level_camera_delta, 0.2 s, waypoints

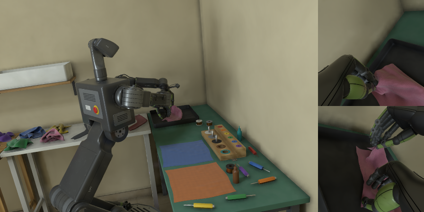R -40 637 1850, 18 98 2, 75 -15 65, 25, tips 15 26 125, 21 67 126, 4 67 125, -13 68 122, -28 69 109. L 25 589 1954, 0 100 0, -30 0 -95, 0, tips 12 -45 124, 22 -50 125, 3 -50 126, -13 -47 122, -28 -48 110. Base. Camera 663, -4 29 96, 99 12 0

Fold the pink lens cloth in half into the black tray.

R501502500500500500501t500500500i500500500m500500500r500500500l500500500 L500500500500500500500t509461476i497522489m502513492r500500500l500500500 B500500500
